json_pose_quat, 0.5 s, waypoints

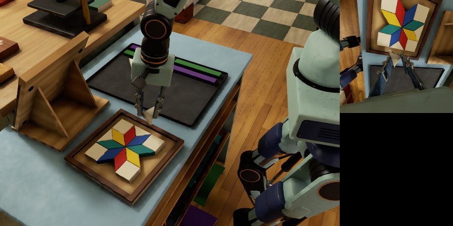R 456 85 97, 14 -5 -99, 98 13 13, 31. Base. Camera 253 678 689, 17 -70 -70, -97 -23 0
{"arm": {"position": [0.456, 0.085, 0.097], "rotation": [0.069, 0.657, 0.750, 0.028], "gripper": 0.031}, "base": [0.000, 0.000, 0.000]}

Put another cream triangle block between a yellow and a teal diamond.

{"arm": {"position": [0.432, 0.194, 0.084], "rotation": [0.083, 0.802, 0.588, 0.059], "gripper": 0.027}}
